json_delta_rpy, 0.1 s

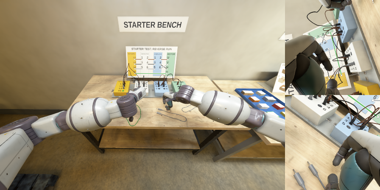R 675 -185 44, -2 6 -100, 99 16 -1, 11, tips 24 36 133, 26 81 135, 9 54 93. L 691 63 182, 79 45 -42, -51 86 -5, 11, tips 24 -36 133, 26 -80 135, 9 -54 92. Base. Head 0 43. Camera 180 0 623, 73 0 -68, 0 -100 0

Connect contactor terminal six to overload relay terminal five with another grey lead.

{"right": {"position": {"x": -2.0, "y": 5.0, "z": -3.0}, "rotation": {"roll": 0.0, "pitch": 0.0, "yaw": -0.3}, "grip": 0.10}}
